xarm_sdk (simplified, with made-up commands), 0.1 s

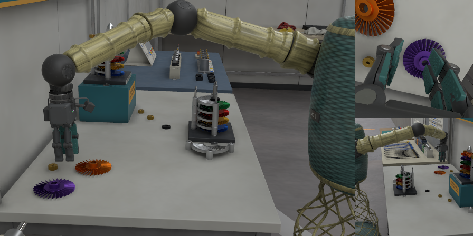R 919 4 101, -5 0 -100, 15 99 -1, 44. Base. Camera 779 1205 579, -13 -94 -30, -99 13 3
arm.set_servo_cartesian([919.2, 4.3, 101.1, -179.5, -2.8, 171.1])
arm.set_gripper_position(337)
base.move(0.0, 0.0, 0.0)

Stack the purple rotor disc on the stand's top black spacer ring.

arm.set_servo_cartesian([949.7, 34.1, 75.8, -179.8, -0.3, 171.1])
base.move(0.1, 0.0, 0.0)
